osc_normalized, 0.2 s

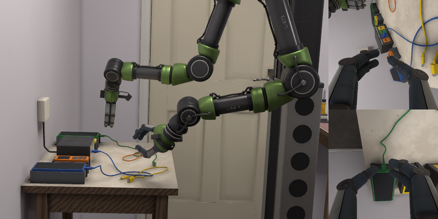R 547 -357 918, 7 5 -100, -10 99 4, 22, tips 0 -20 145, 12 19 147, -12 19 147. L 413 77 943, 68 -68 -29, -1 39 -92, 16, tips 0 17 145, 12 -16 146, -12 -16 146. Base. Camera 393 1727 1347, -4 -98 -17, -100 3 3

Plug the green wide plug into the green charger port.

[-0.002, 0.000, 0.001, 0.000, 0.000, 0.000, 0.66, 0.000, 0.000, 0.000, 0.000, 0.000, 0.000, 0.000, 0.000, 0.000, 0.000, 0.000, 0.000, 0.000, 0.000, 0.000, 0.75, 0.000, 0.000, 0.000, 0.000, 0.000, 0.000, 0.000, 0.000, 0.000, 0.000, 0.000, 0.000]
